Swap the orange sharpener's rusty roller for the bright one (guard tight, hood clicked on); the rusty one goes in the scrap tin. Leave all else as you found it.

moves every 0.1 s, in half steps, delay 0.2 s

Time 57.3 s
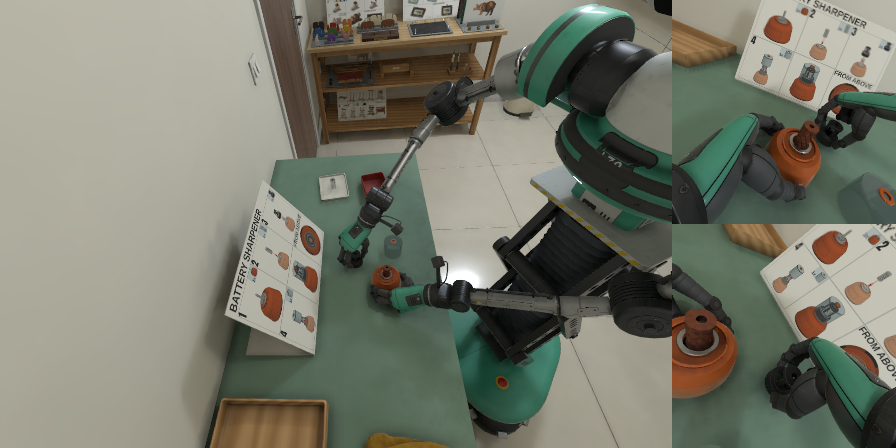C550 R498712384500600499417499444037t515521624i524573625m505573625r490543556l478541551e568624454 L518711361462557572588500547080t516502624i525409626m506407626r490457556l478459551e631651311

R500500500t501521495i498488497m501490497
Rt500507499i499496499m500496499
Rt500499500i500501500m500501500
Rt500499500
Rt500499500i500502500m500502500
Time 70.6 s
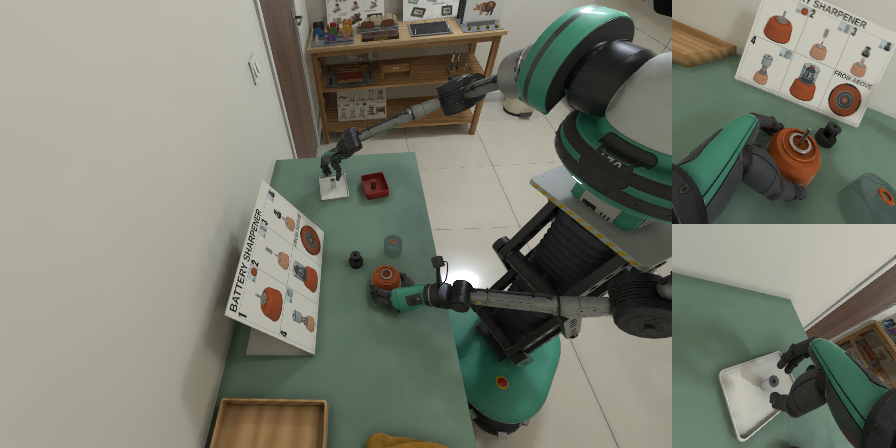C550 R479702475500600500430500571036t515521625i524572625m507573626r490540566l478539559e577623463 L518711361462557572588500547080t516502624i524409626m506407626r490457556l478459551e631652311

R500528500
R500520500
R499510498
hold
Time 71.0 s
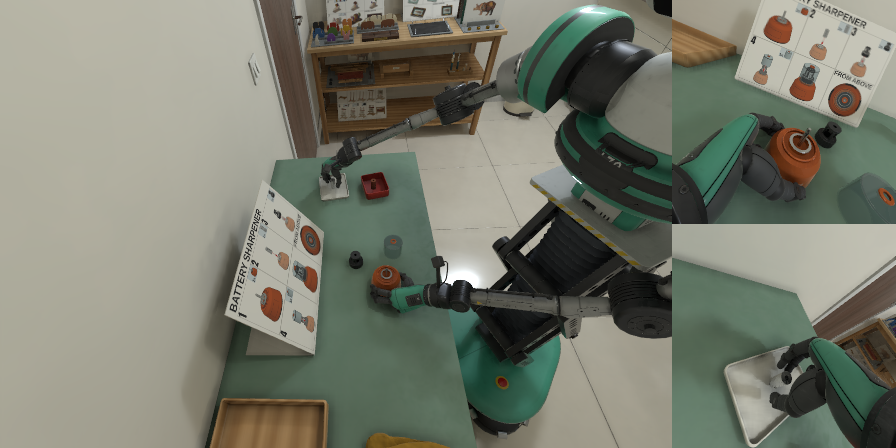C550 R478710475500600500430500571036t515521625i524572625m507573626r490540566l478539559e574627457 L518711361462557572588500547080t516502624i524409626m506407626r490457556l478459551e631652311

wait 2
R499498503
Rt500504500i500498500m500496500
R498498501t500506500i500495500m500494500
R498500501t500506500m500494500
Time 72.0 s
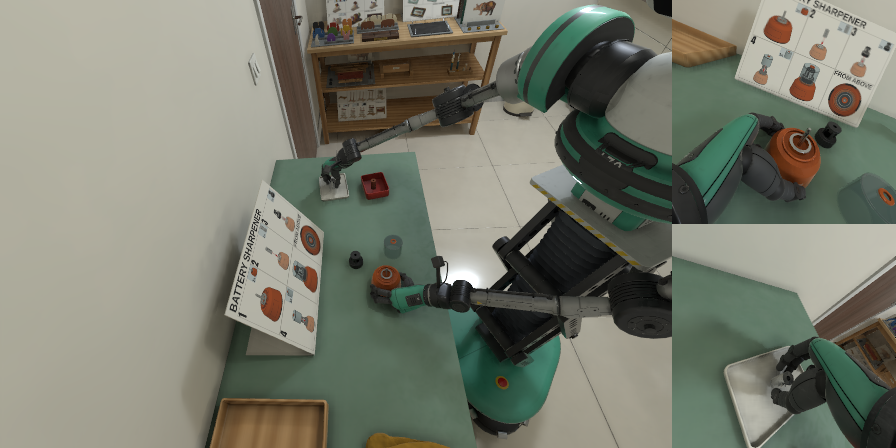C550 R478711475499600500430500571024t515528625i524567625m506566626r490540566l478539559e573627456 L518711361462557572588500547080t516502624i524409626m506407626r490457556l478459551e631652311

Rt500501500i500495500m500494500
Ri500495500m500499499
Rt500500499i500495500
Ri500495500
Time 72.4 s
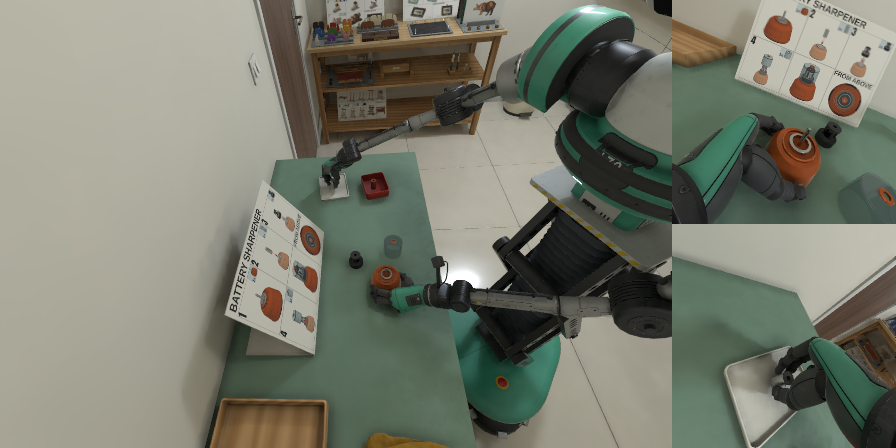C550 R478711475499600500430499571015t515531625i524561625m507560627r490540566l478539559e573627456 L518711361462557572588500547080t516502624i524409626m506407626r490457556l478459551e631652311

Rt500505499i499499500m500497499
Rt501511498i499498499m499494499r500500499l501500499
Rt501513497i499497498m499494498r500500497l501500497
Ri499496498
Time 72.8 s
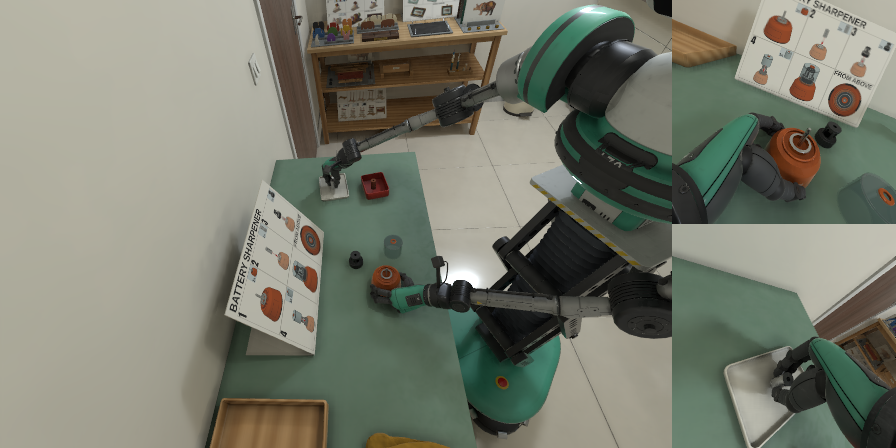C550 R478711475499600500430499571014t515530625i524557626m507560625r490540566l478539559e573627456 L518711361462557572588500547080t516502624i524409626m506407626r490457556l478459551e631652311

Ri499495498m500493497r500500497l501500497
Rr500500497
Rl500500498
Rt501512497r500500497l500500498
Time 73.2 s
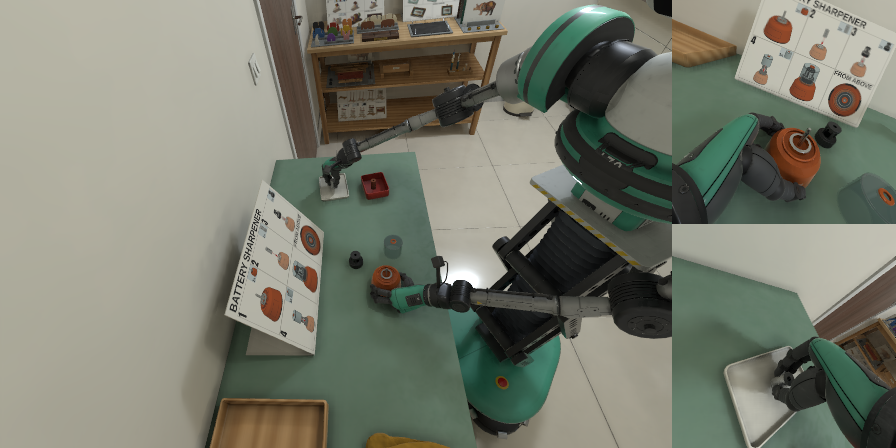C550 R478711475499600500430500571012t515532625i524557625m506559626r490540562l479539556e573627456 L518711361462557572588500547080t516502624i524409626m506407626r490457556l478459551e631652311

R500496500l500500498
R500478500i499495498r500501497l500501498
R500456500
R501434497t500513496m500492497l500501499
R503422493r499501499l500501499e514462543
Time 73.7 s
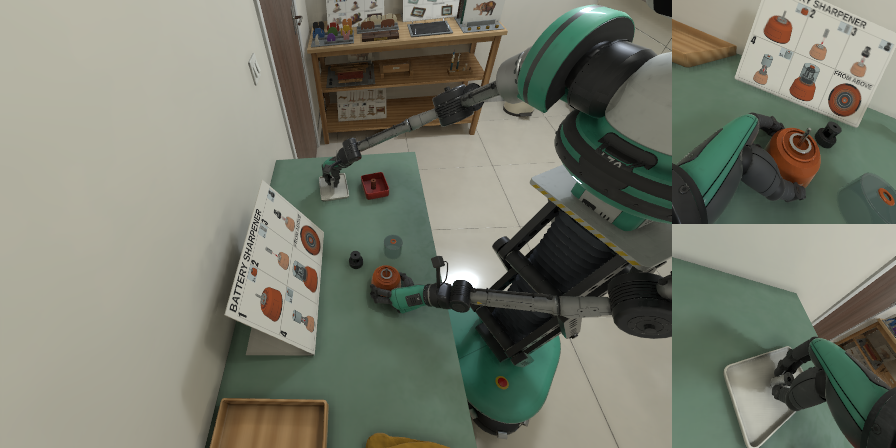C550 R478709475499600500430499571012t515532625i524557625m506559626r490540559l479539553e574627457 L518711361462557572588500547080t516502624i524409626m506407626r490457556l478459551e631652311

R513426472500494500500t501514495i499494498m499492496
R521440445499488498500t501514496r500501499l500501499
R531460417499484498500m499491496r500501499
R537478396499480498500
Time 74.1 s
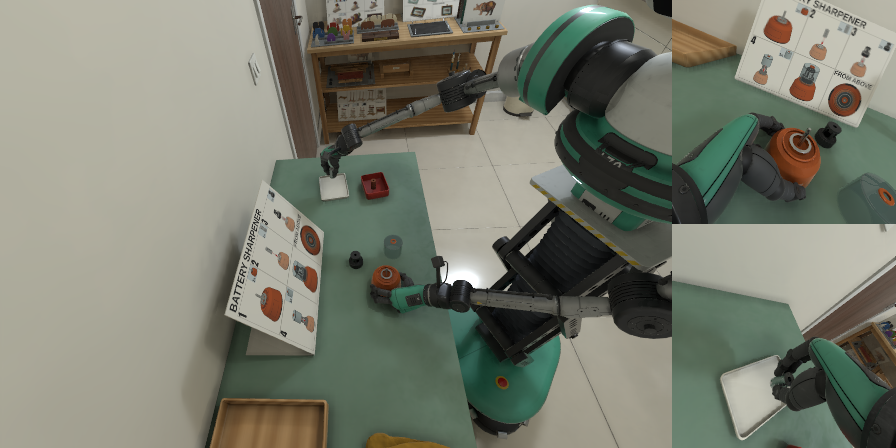C550 R479695473499600501429499570011t515532625i524557625m507560626r490542557l478541552e578620466 L518711361462557572588500547080t516502624i524409626m506407626r490457556l478459551e631652311

R542490386499478498500
R543490385500478500500
R543490385500478500500e504504499
R543490385499478498500
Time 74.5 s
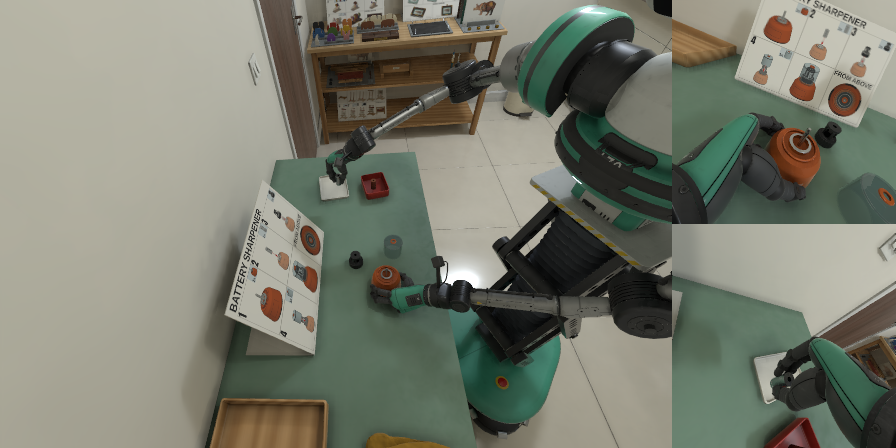C550 R486689452499600500420499560011t515532625i524557625m506559626r490542556l478542551e582617470 L518711361462557572588500547080t516502624i524409626m506407626r490457556l478459551e631652311

R542490386499478498500
R542490386499478498500
R543490387500478500500
R542490386500478500500
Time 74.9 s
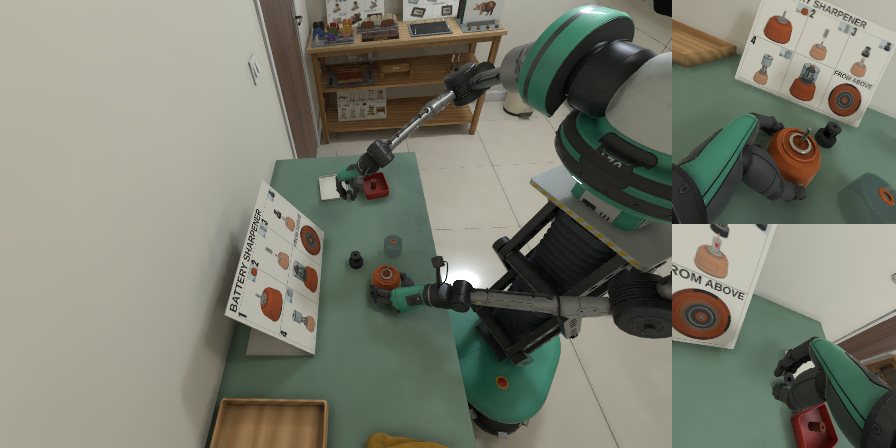C550 R495687428499600500411499546011t515532625i524557625m506559626r490542556l478542551e583619469 L518711361462557572588500547080t516502624i524409626m506407626r490457556l478459551e631652311

R542490386499478498500e488534465
R542488386499478498500e485534460
R543490387500478500500e485538452
R543490387500480500500e486540447
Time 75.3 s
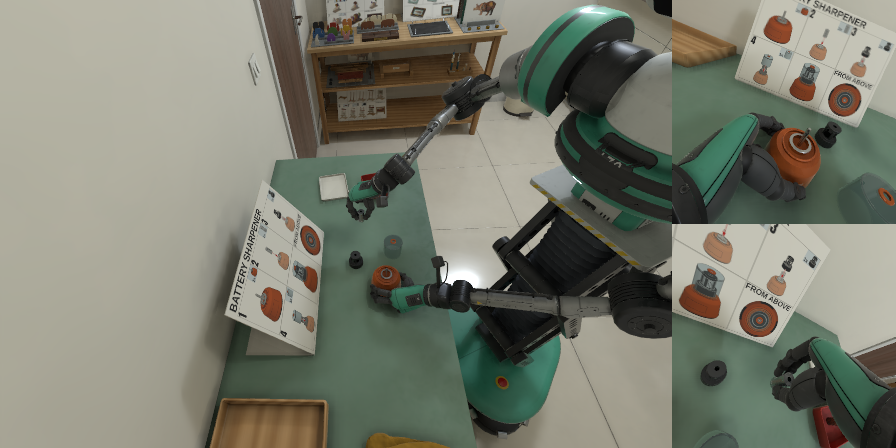C550 R504684404499600500405499532011t515532625i524557625m506559626r490542556l478542551e582627462 L518711361462557572588500547080t516502624i524409626m506407626r490457556l478459551e631652311

R543490387499480498500
R540490391499478498500
R534498407500482500500
R527508429500486500500
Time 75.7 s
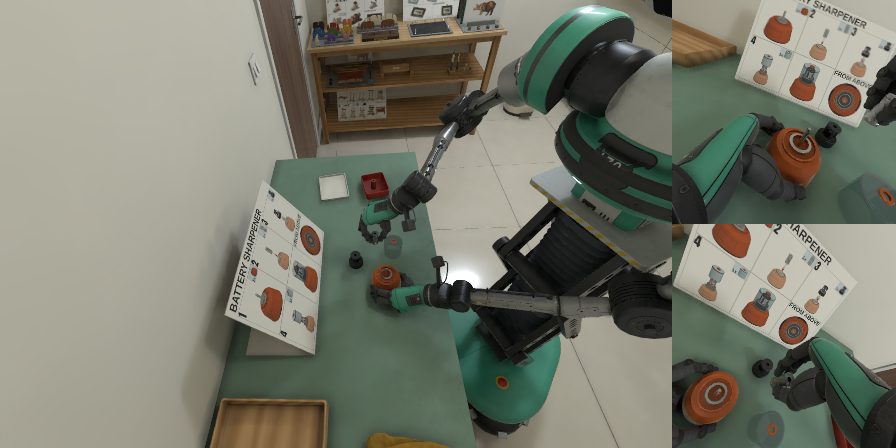C550 R513682380499600500401499517011t515532625i524557625m506559626r490542556l478542551e579635451 L518711361462557572588500547080t516502624i524409626m506407626r490457556l478459551e631652311

R516522458
R506532484
R501524497
hold
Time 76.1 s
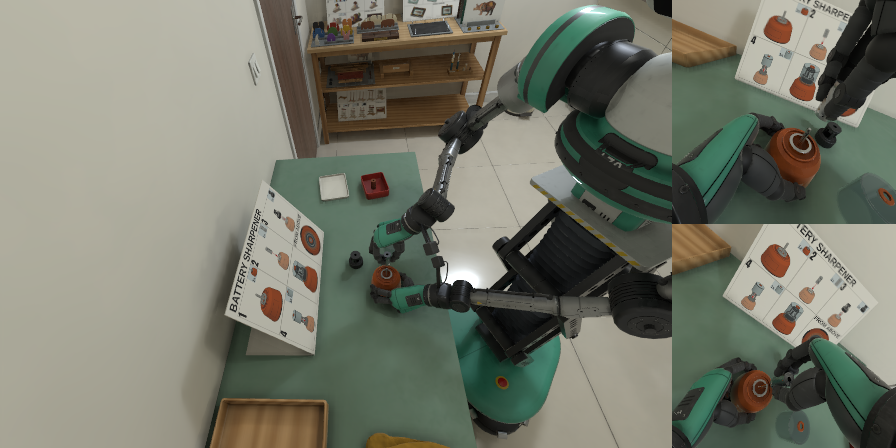C550 R519684364500600500400500507011t515532625i524557625m506559626r490542556l478542551e578640441 L518711361462557572588500547080t516502624i524409626m506407626r490457556l478459551e631652311

hold
hold
R500500500
R500504500
R500506500
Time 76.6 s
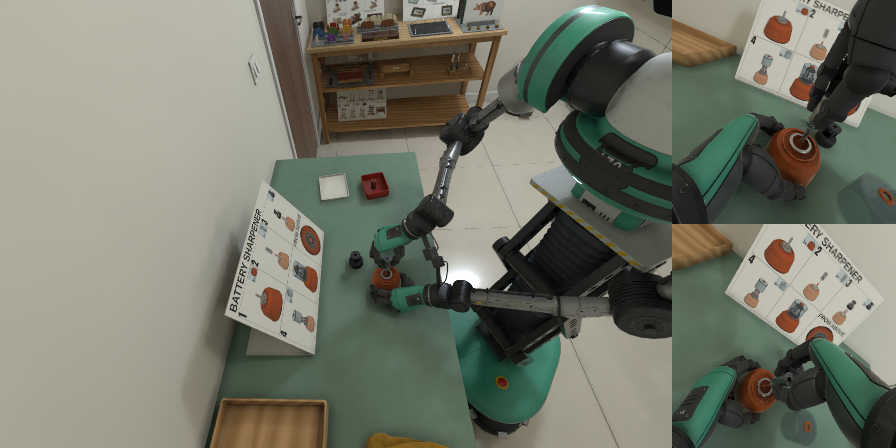C550 R519687364500600500400500507011t515532625i524557625m506559626r490542556l478542551e578641441 L518711361462557572588500547080t516502624i524409626m506407626r490457556l478459551e631652311

R499506498
R499506498
R500504500
R500504500
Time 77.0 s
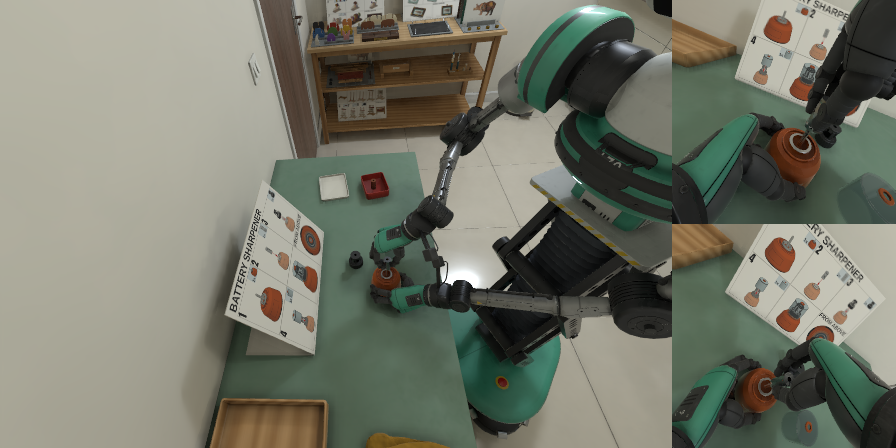C550 R519688364500600500400500507011t515532625i524557625m506559626r490542556l478542551e579641441 L518711361462557572588500547080t516502624i524409626m506407626r490457556l478459551e631652311

R500504500
R500504500
R500504500
hold
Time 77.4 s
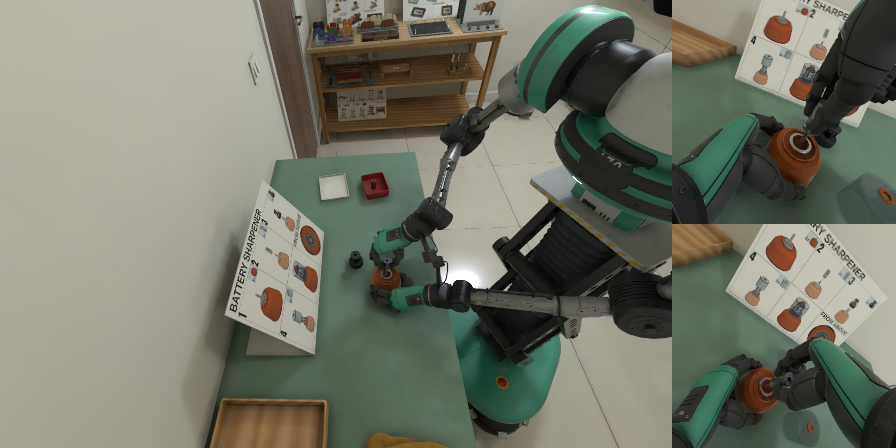C550 R519689364500600500400500507011t515532625i524557625m506559626r490542556l478542551e579641441 L518711361462557572588500547080t516502624i524409626m506407626r490457556l478459551e631652311

R500504500
R500506500
R500508500
R500508500
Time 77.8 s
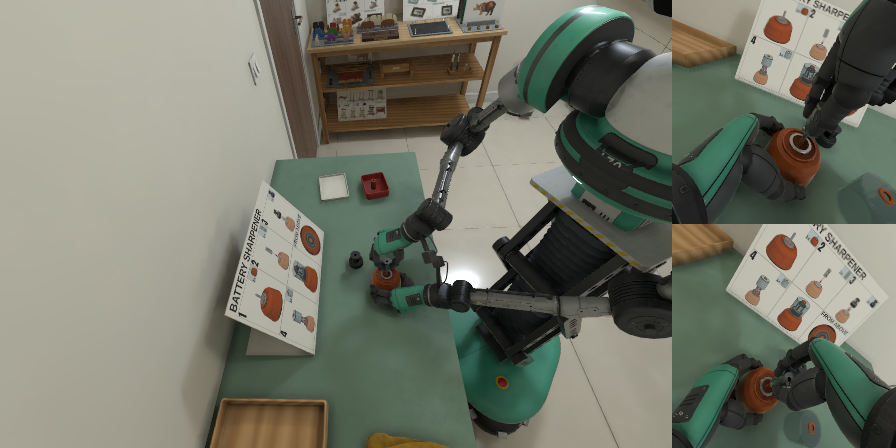C550 R519690364500600500400500507011t515532625i524557625m506559626r490542556l478542551e579641441 L518711361462557572588500547080t516502624i524409626m506407626r490457556l478459551e631652311

R500510500t500514496i498495499m500490496
R500510500
R500510500
R500510500
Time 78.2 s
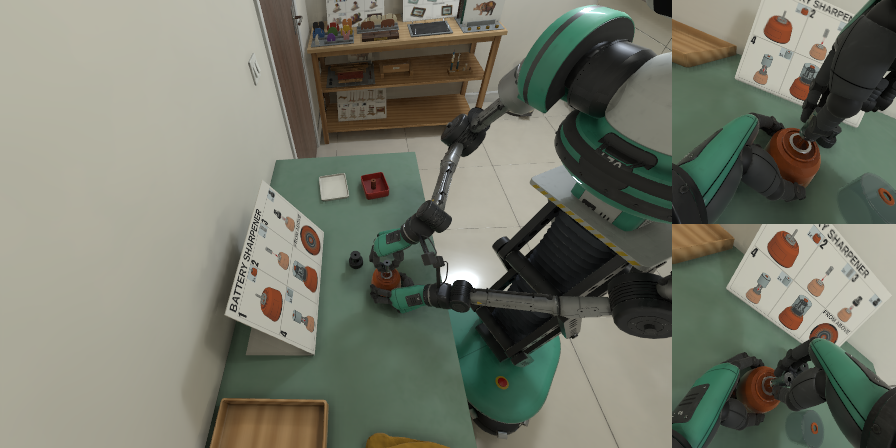C550 R519692364500600500400500507011t515532625i524557625m506559626r490542556l478542551e580642440 L518711361462557572588500547080t516502624i524409626m506407626r490457556l478459551e631652311

R500510500e497496502
R500510500
R498510501
R500512500
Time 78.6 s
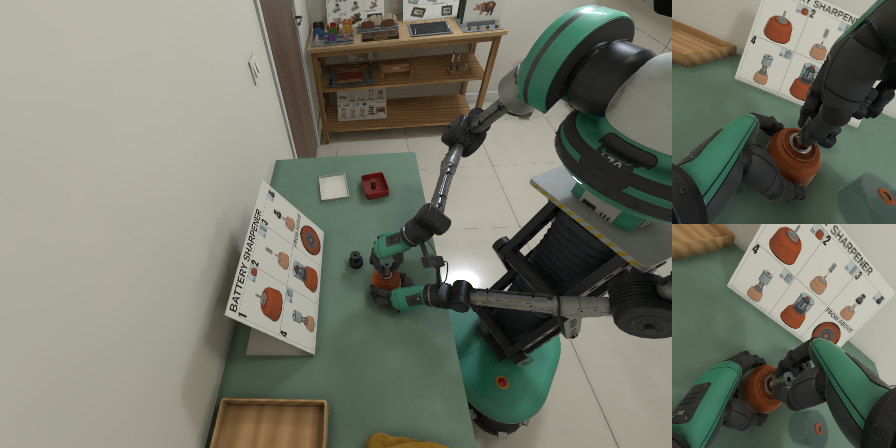C550 R519694364500600500400500507011t515532625i523557626m507559626r490542556l478542551e580642440 L518711361462557572588500547080t516502624i524409626m506407626r490457556l478459551e631652311

R500510500
R500508500
R500506500
R500504500
